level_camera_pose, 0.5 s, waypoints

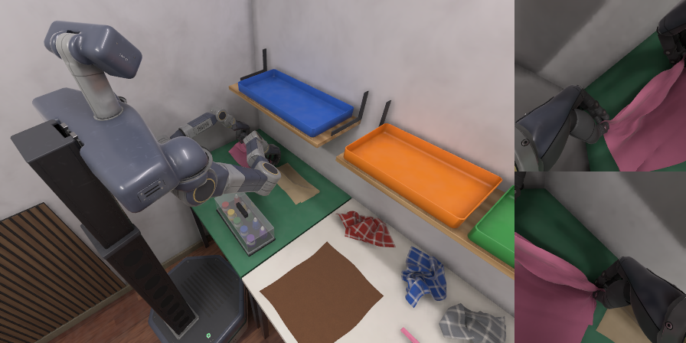R 13 897 998, 0 100 0, 72 0 70, 0, tips 14 38 125, 24 48 125, 3 48 126, -13 47 121, -28 49 109. L -122 866 1147, 1 100 0, -83 1 -56, 0, tips 15 -31 123, 23 -44 124, 5 -45 124, -12 -47 122, -28 -49 109. Base. Camera 915, -4 69 72, 100 6 0
R503724499500600500572500570000t500500500i500500500m500500500r500500500l500500500 L469717537501600500417501444000t500500500i500500500m500500500r500500500l500500500 B500500500

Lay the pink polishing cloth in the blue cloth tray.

R502720498501600501572499569000t502520492i497490495m501493496 L469715536502600501417502444000t502483495i496508496m500504498l500499500
